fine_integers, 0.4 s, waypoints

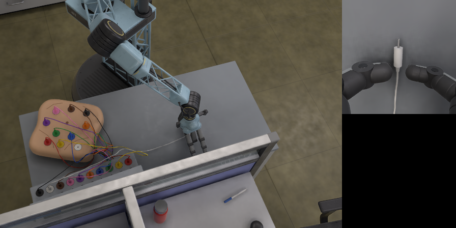R 188 750 19, 3 8 -100, 36 93 9, 17, tips 0 -21 158, 30 125 157, 0 19 160, -30 125 157. Base. Camera 952 1186 1811, -39 -28 -88, -67 74 6
18821,74960,1904,5730,30714,1354,1662,0,-2105,15806,3034,12456,15672,0,1887,16026,-3034,12494,15667,0,0,0

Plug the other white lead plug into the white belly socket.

18247,75138,306,5741,30712,1360,1668,0,-2090,15798,3034,12426,15708,0,1969,15999,-3034,12433,15638,3,0,-2
